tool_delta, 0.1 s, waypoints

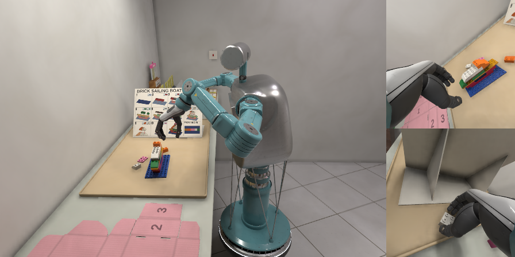R -58 584 1525, 17 96 -20, -75 0 -67, 41, tips 15 19 124, 21 76 125, 4 75 125. L -115 417 903, 0 100 0, 100 0 5, 40, tips 15 -19 125, 21 -74 126, 4 -75 126. Base. Camera 617, -2 40 92, 100 5 0

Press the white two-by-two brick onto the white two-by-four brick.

R498499507500500501492t500504500i500497500m500495500 L500500500500500500501t500501500i500500500m500499500 B500500500
